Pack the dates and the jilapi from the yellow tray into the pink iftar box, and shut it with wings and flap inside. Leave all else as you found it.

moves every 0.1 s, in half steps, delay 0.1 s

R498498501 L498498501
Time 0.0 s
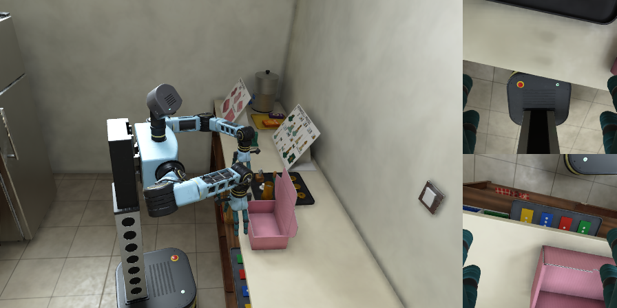C532 R525717479500600500467500594112t519434631i519566631m481566631r481434631e462658435 L535733583500600500533500406111t519566631i519434631m481434631r481566631e485694638

L504484520511504494500e499474506
L514464554528508487500e493432511
L523440590547514479500e483388517
R496498501 L531424615561518473500e473368515
L535414630568520469500e466374513
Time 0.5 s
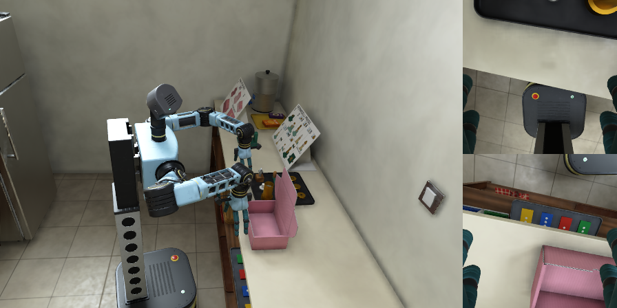C532 R525717479500600500467500594112t519434631i519566631m481566631r481434631e463658435 L538727591507599515529512405111t519566631i519434631m481434631r481566631e484687639

L536408637572520468500e462398514
L538406640572520468500
L537408641574520467500
L538410640574522467500
L538410640577522467500
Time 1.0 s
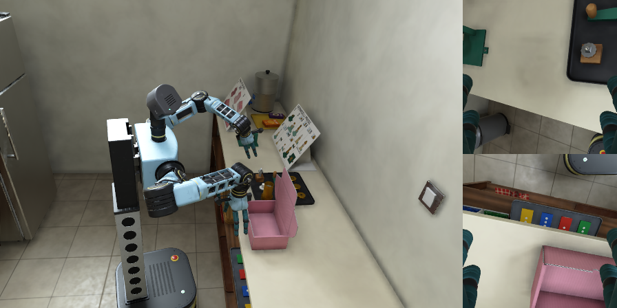C532 R525717479500600500467500594112t519434631i519566631m481566631r481434631e462659435 L546710619531577555523550417111t519566631i519434631m481434631r481566631e477667643

L536414634572520468500
L531420625567518471500
L524440594552516478500
L512462558
hold
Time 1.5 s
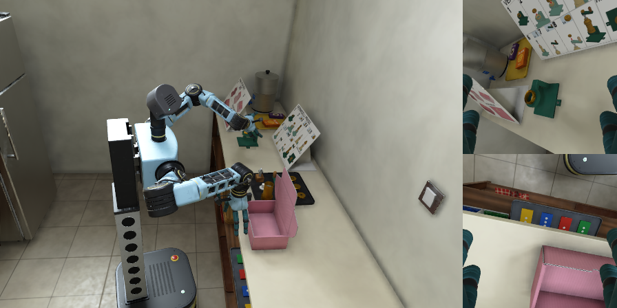C532 R525717479500600500467500594112t519434631i519566631m481566631r481434631e462659435 L553694643551541576526577441111t519566631i519434631m481434631r481566631e468661650

L499492508507502496500
hold
L498500501
hold
hold
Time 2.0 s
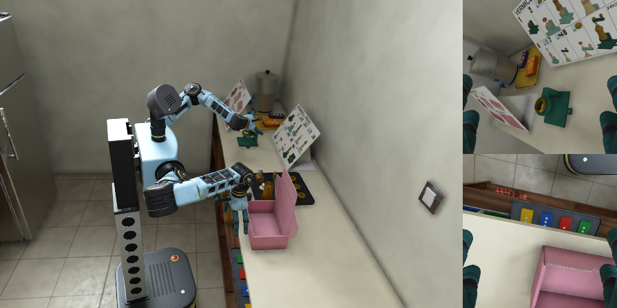C532 R525717479500600500467500594112t519434631i519566631m481566631r481434631e462659435 L554693645553536577527579445111t519566631i519434631m481434631r481566631e466660651

R497496503e503494500 L498496501e502494499
R497484500e503484500 L497484500e502482499
R497468500e503468500 L496468501e502466499
R497450500e502454499 L496450501e500452500
R496434501e503444500 L496434501e499442498
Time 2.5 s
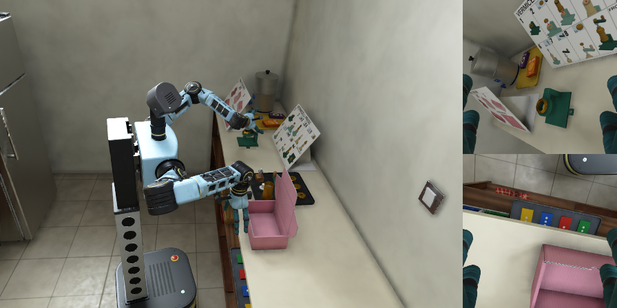C532 R525715479500600500467500594112t519434631i519566631m481566631r481434631e462657435 L554690645553536577527579445111t519566631i519434631m481434631r481566631e467658650

R497428503e503440500 L497428503e499438498
R497432503e503440500 L497432503e499440498
R498438501e503442500 L498438501e500442500
R497442500e503444500 L498442501e502444499
R497442500e503444500 L497442500e502444499
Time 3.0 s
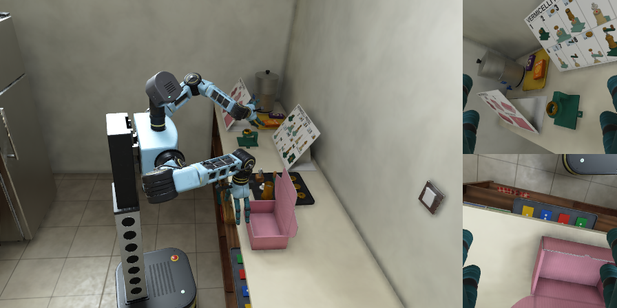C532 R525702479500600500467500594112t519434631i519566631m481566631r481434631e462646435 L554677645553536577527579445111t519566631i519434631m481434631r481566631e466647650

R497444500e502444499 L496444501e502444499
R496442501e503442500 L496442501e502444499
R497442503e503442500 L497442503e502444499
R497446503e503444500 L498446501e503446500
R498458501e504446499 L498458501e503450500
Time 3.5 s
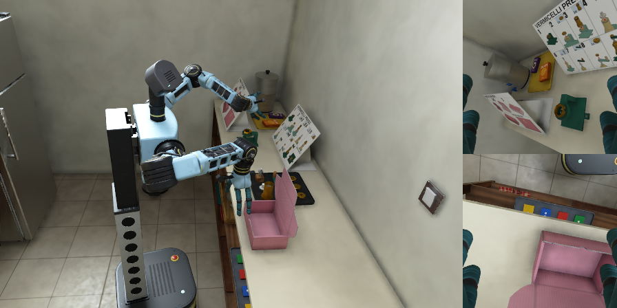C532 R525691479500600500467500594112t519434631i519566631m481566631r481434631e462635435 L554666645553536577527579445111t519566631i519434631m481434631r481566631e466636650

R497474500e503462500
L496488501
hold
hold
hold
hold
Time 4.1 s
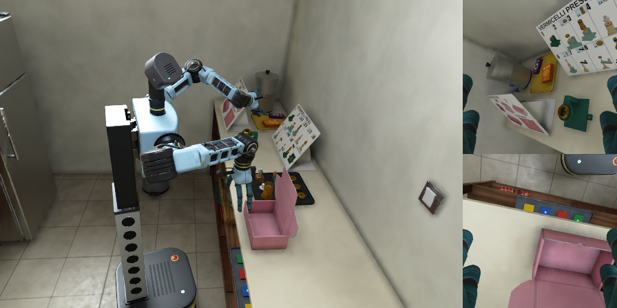C532 R525687479500600500467500594112t519434631i519566631m481566631r481434631e462628435 L554662645553536577527579445111t519566631i519434631m481434631r481566631e467629650

B500502499
B500506495
L497498503 B499513489
B499520483
B499527478
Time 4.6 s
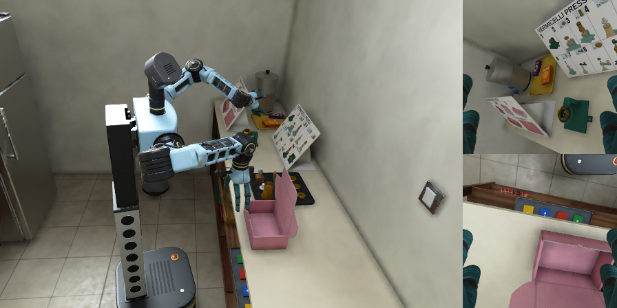C532 R522687480500600500469499595112t519434631i519566631m481566631r481434631e460627437 L555662645554536576525579445111t519566631i519434631m481434631r481566631e467629652

R495496507 B498534472
B498540467
B498546462
B499551458
B499556454
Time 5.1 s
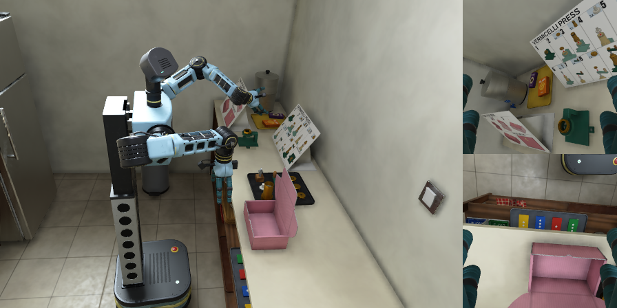C532 R507687489500600500480500598112t519434631i519566631m481566631r481434631e441627452 L558662648563536569519579442111t519566631i519434631m481434631r481566631e472629665

B499560450
B499564447
B499568444
B499570442
B499572441
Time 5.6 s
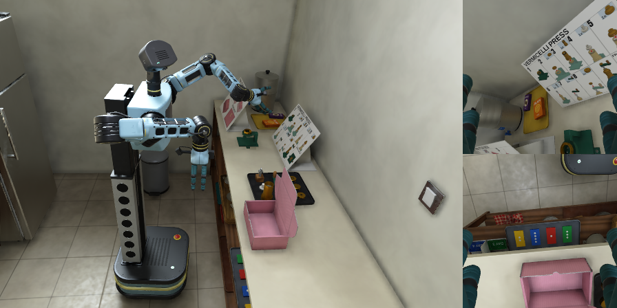C532 R484687506500600500499500600112t519434631i519566631m481566631r481434631e414628481 L565662653575536556507579439111t519566631i519434631m481434631r481566631e483629685

B499573440
B499574439
B499573439
B499572440
B499571441
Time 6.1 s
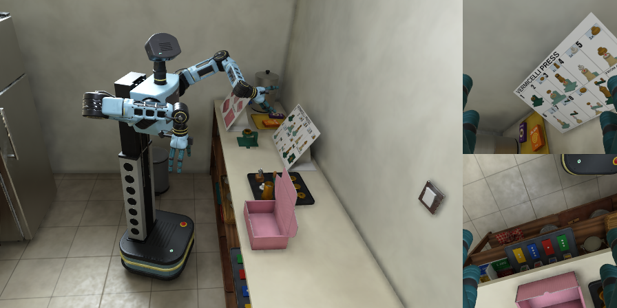C532 R463687532500600500522500598112t519434631i519566631m481566631r481434631e389628523 L575662657585536538494579439111t519566631i519434631m481434631r481566631e502629706

B499569443
B499565446
B498561449
B498558452
B499553456
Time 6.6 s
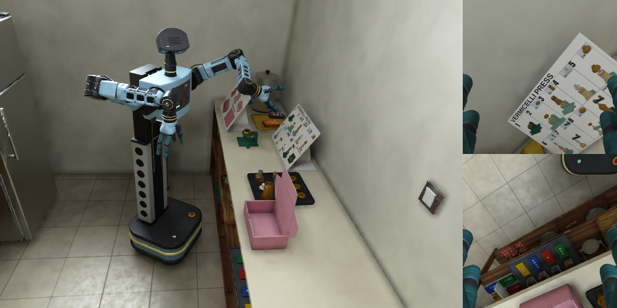C532 R449687558500600500541500591112t519434631i519566631m481566631r481434631e374628565 L584662658591536520482579442111t519566631i519434631m481434631r481566631e522629721

B499548461
B498542466
B498536470
B499530475
B499523481
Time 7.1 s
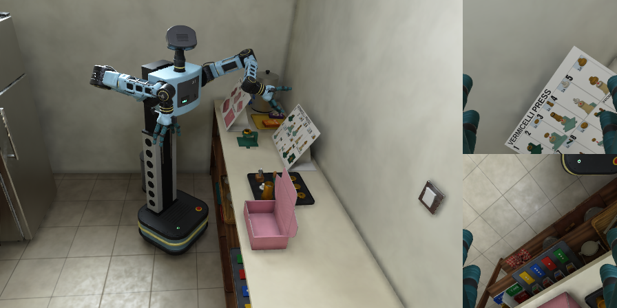C532 R443686577500600500552500585112t519434631i519566631m481566631r481434631e369628595 L590662659593536508474579444111t519566631i519434631m481434631r481566631e538629729

B499516487
B499509493
hold
hold
hold
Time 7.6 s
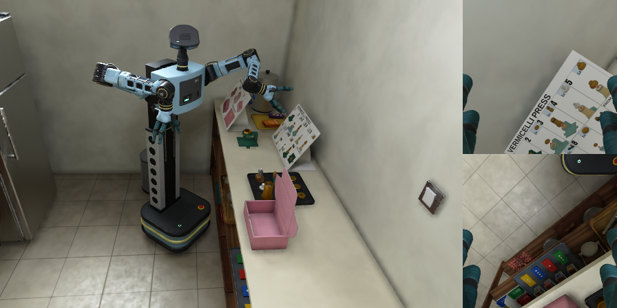C532 R442686582500600500555500583112t519434631i519566631m481566631r481434631e369628605 L591662658593536504472579445111t519566631i519434631m481434631r481566631e543629731

hold
hold
hold
L503524544492492506500t500489500i500511500m500511500r500489500
L505550584486482514500t500488500i500512500m500512500r500488500
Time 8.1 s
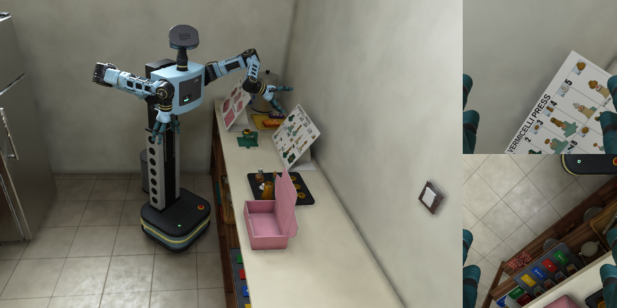C532 R442687581500600500555500583112t519434631i519566631m481566631r481434631e369628605 L591662658593536505472579445111t519566631i519434631m481434631r481566631e543629731

L510572622480476522500t500489500i500511500m500511500r500489500
L513584640476472525500t500497500i500506501m500506501r500494501
L514590648475470526500t500485501i500523501m500523501r500477501
L512592649475468526500t500495501i500507501m500507501r500493501
L512592649476466528500t500486500i500521499m500521499r500479499
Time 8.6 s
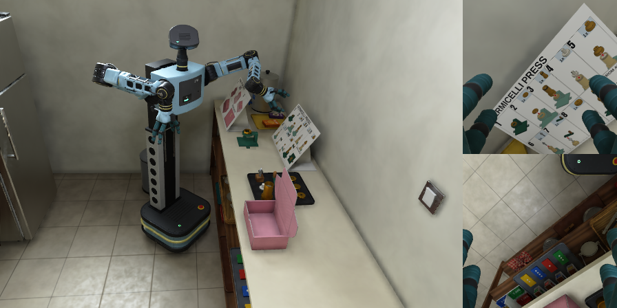C532 R442687581500600500555500583112t519434631i519566631m481566631r481434631e369628605 L593676681586550513472566431075t519547632i519456633m481456633r481544633e546635748

L510592650475466529500t500507499i500490498m500490498r500510498
L510592650475466529500
L510592650476468528500
L510592650475468526500
L510592650475468526500
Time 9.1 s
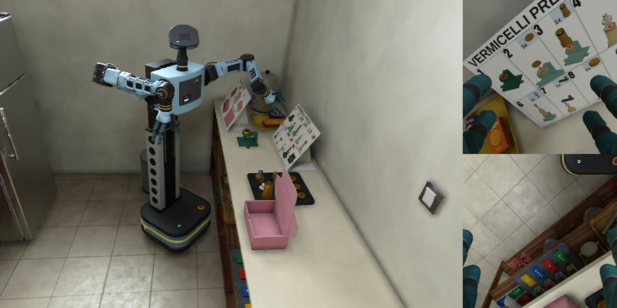C532 R442687581500600500555500583112t519434631i519566631m481566631r481434631e369628605 L595695710571567520478548415086t519552631i519449631m481449631r481551631e542648772

L510590650475468526500
L512590649476468528500
L512590649476468528500
L512590649475470526500
L510590650475470526500e430542550
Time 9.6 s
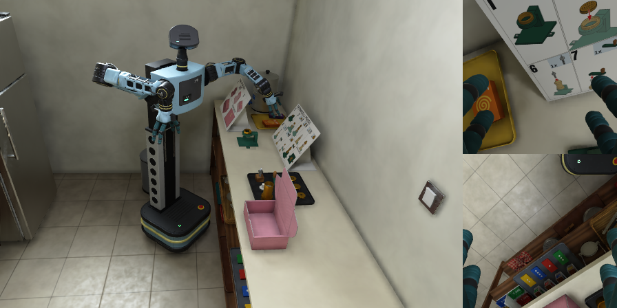C532 R442687581500600500555500583112t519434631i519566631m481566631r481434631e369628604 L597713739553582520490530405088t519552631i519448631m481448631r481552631e528660791

L510590650476468525500e440536540
L509590649475468526500e452526530
L509590649475468526500
L510590650475468526500
L510590650476470525500
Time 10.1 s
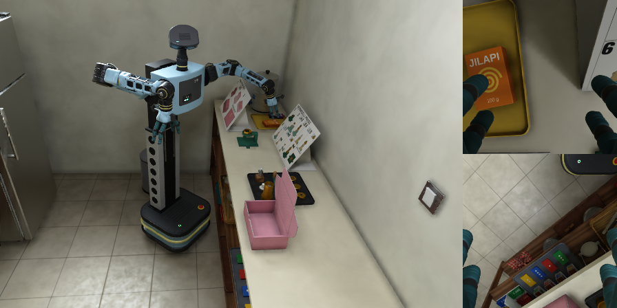C532 R442686582500600500555500583112t519434631i519566631m481566631r481434631e369628604 L599732768533593514506512401088t519552631i519448631m481448631r481552631e517666798

L511586644478470524500
L510578634478472521500
L510552596485480513500
L505528556492488506500
hold
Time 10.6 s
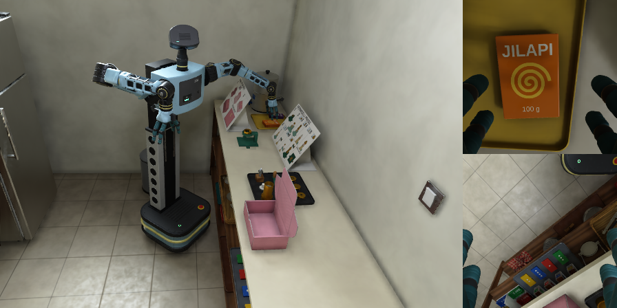C532 R442686582500600500555500583112t519434631i519566631m481566631r481434631e369628604 L601747793517598504523500403088t519552631i519448631m481448631r481552631e520665797

hold
L498498501
hold
hold
L491522502500498500500
L484546506500496500500
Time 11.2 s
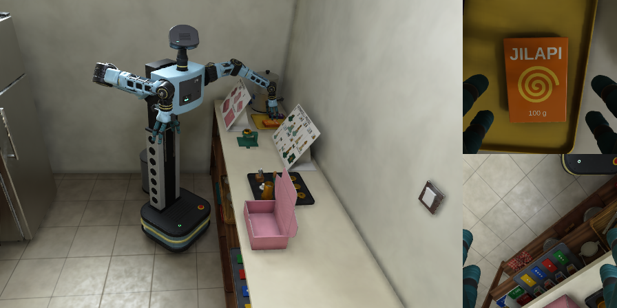C532 R442686582500600500555500583112t519434631i519566631m481566631r481434631e369628604 L601748795517599504524500403088t519552631i519448631m481448631r481552631e521665796

L484564506500494500500
L491568505
L501566504
Re502500499 L507560505e537510466
L505544503
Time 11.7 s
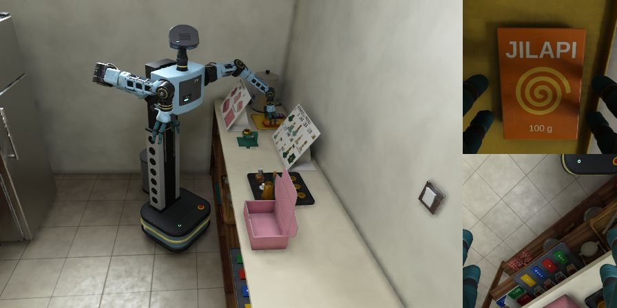C532 R442686582500600500555500583112t519434631i519566631m481566631r481434631e369628604 L600760795516599504527500404088t519552631i519448631m481448631r481552631e526665792

Lt500495500i500506500m500506500r500494500
L499512498t500489500i500512500m500512500r500488500
L499504498t500489500i500512500m500512500r500488500
L497502500t500501500i500501500m500501500r500499500
Lt500495500i500511500m500511500r500490500
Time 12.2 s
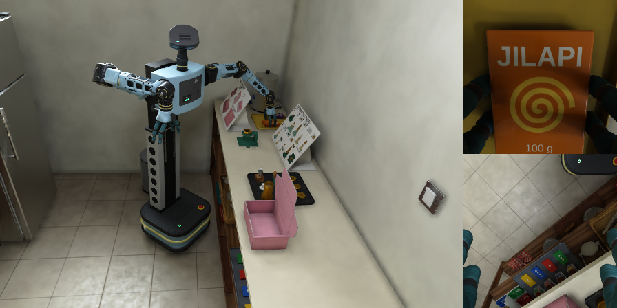C532 R442686582500600500555500583112t519434631i519566631m481566631r481434631e369628604 L601765796516599504527500404075t519546631i519454631m481454631r481546631e529666789

Lt500487500i500522499m500522499r500479499
Lt500482499i500529497m500529497r500471497
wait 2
L498468501
L497436500
L495402491
L488384476500498500500
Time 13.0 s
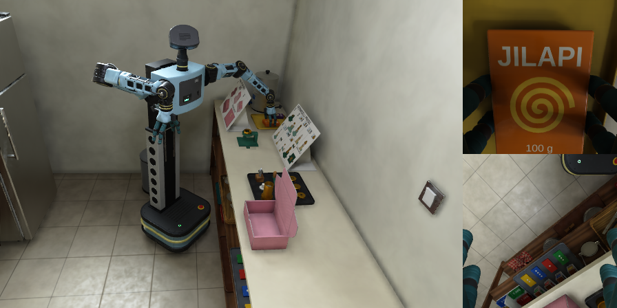C532 R442686582500600500555500583112t519434631i519566631m481566631r481434631e369628604 L601762796516599504527500404073t519545631i519455631m481455631r481545631e528665791

L477384444500494503500
L464394410498490504500
L453408381498488507500
L447420365496486508500
L442430356496486508500
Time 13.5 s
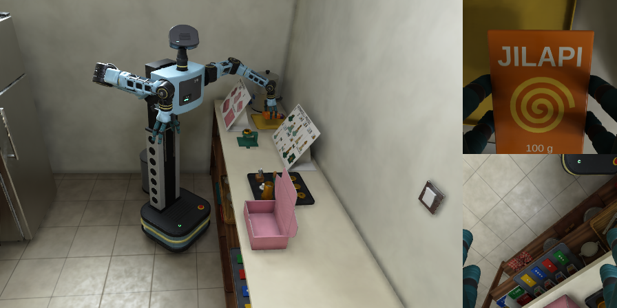C532 R442686582500600500555500583112t519434631i519566631m481566631r481434631e369628604 L596742784515599504531499405073t519545631i519455631m481455631r481545631e517663798

L440434352496486508500
L437436349495486509500
L437438349495486509500
L437444347496486511500
L436452345496486511500
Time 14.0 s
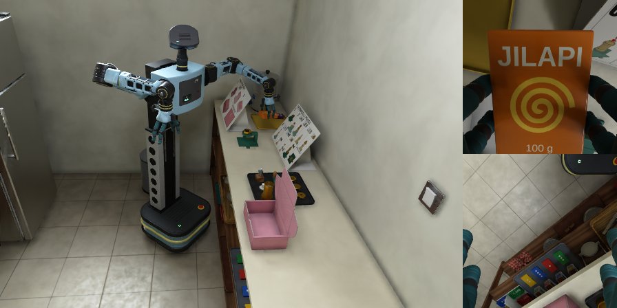C532 R442686582500600500555500583112t519434631i519566631m481566631r481434631e369628604 L585729756510599503540499408073t519545631i519455631m481455631r481545631e518662798

L433464342495486509500
L432476340496486508500
L432484340496486508500
Re500500500 L433488342496488508500e576488419
L439490358496490508500
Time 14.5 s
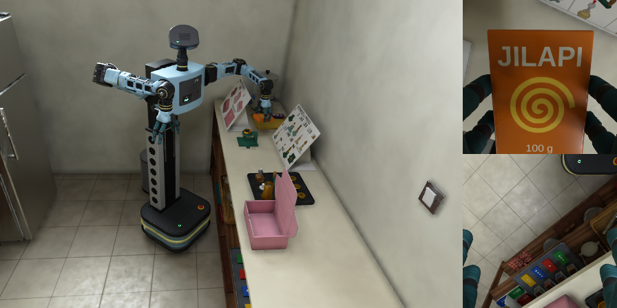C532 R442686581500600500555500583112t519434631i519566631m481566631r481434631e369628604 L574722725504600502549500413073t519545631i519455631m481455631r481545631e530661788

L447490380495492507500
L463492421497494505500
L477496457497496503500
hold
hold
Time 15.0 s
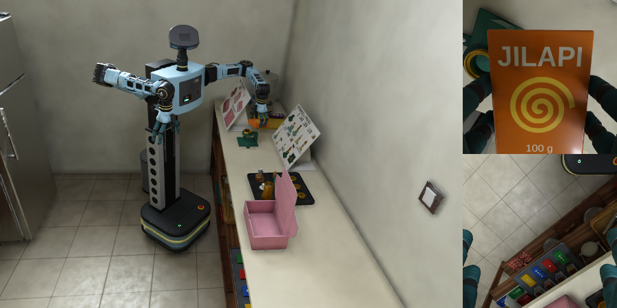C532 R442687581500600500555500583112t519434631i519566631m481566631r481434631e369628604 L565721704500600501553500416073t519545631i519455631m481455631r481545631e540659776

hold
hold
hold
B504496494
B511488484
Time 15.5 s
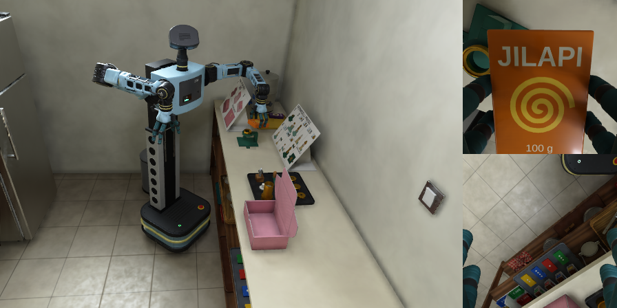C532 R442687581500600500555500583112t519434631i519566631m481566631r481434631e369628604 L564721703500600500554500416073t519545631i519455631m481455631r481545631e541659776

B518479473
B525471463
B531463453
B537457445
B540452440
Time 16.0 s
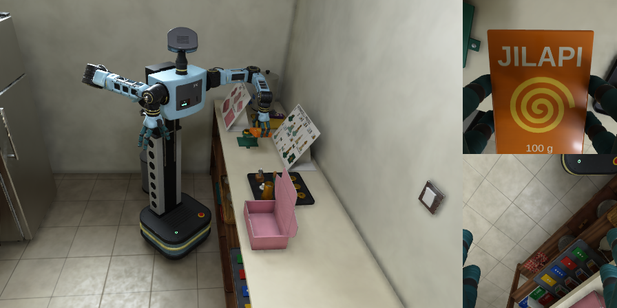C532 R428686563500600500566500575112t519434631i519566631m481566631r481434631e360628596 L566721668500600500542500409073t519545631i519455631m481455631r481545631e550659747

B542449436
B543447434
B543448433
B541449436
B538453441
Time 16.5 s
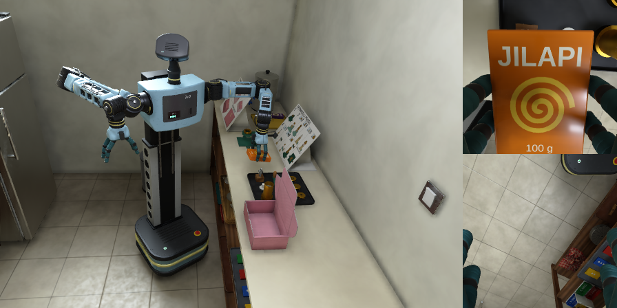C532 R398687533500600500582500558112t519434631i519566631m481566631r481434631e340628582 L556721602500600500520500402073t519545631i519455631m481455631r481545631e560659685

B534458447
B530465454
B524473464
B517481475
B509490487
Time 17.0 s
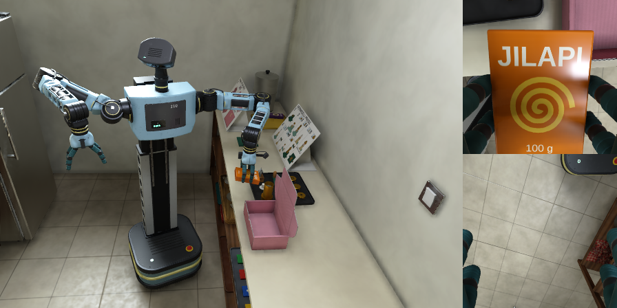C532 R371687516500600500590499543112t519434631i519566631m481566631r481434631e322628575 L539721558500600500503500400073t519545631i519455631m481455631r481545631e557659636

hold
hold
hold
hold
hold
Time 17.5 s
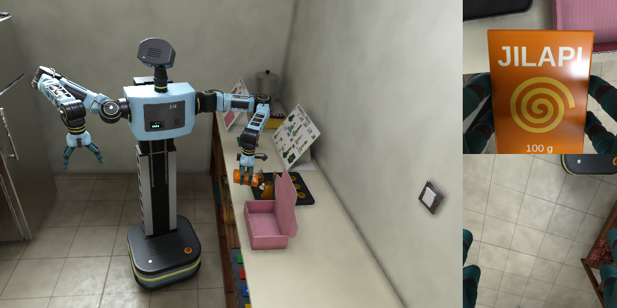C532 R370686517500600500591500542112t519434631i519566631m481566631r481434631e319628574 L538721556500600500502500400073t519545631i519455631m481455631r481545631e556659630

hold
hold
hold
hold
hold
